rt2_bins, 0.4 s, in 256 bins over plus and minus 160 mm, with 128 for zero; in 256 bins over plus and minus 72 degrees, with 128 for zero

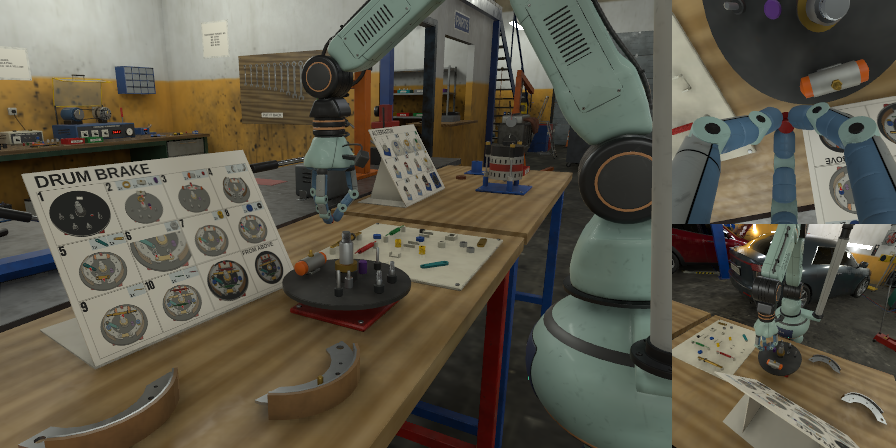R 449 35 145, 0 -1 -100, 77 64 -1, 7, tips 0 -10 146, 11 6 146, -10 6 146. Base. Camera -9 787 355, 49 -83 -25, -86 -51 -1

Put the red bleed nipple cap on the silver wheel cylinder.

0 135 167 105 128 128 128 255 128 128 128 128 128 128 128 128 128 128 128 128
